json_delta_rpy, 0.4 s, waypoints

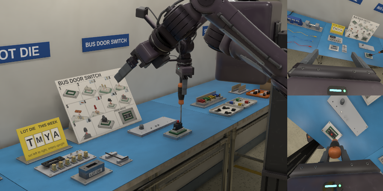R 351 -187 1107, 1 0 -100, 60 -80 1, 31. L 255 463 1328, 73 -23 -64, -16 -97 16, 110. Base. Camera -199 1287 1510, 44 -86 -26, -89 -46 0

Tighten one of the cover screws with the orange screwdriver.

{"right": {"position": {"x": 4.2, "y": -0.6, "z": 0.5}, "rotation": {"roll": -0.3, "pitch": 0.5, "yaw": 54.2}, "grip": 0.20}, "left": {"position": {"x": -0.1, "y": 0.0, "z": -0.1}, "rotation": {"roll": 0.0, "pitch": -0.1, "yaw": 0.0}}, "base": {"forward": -0.1, "left": -0.1, "turn_left": 0.0}}
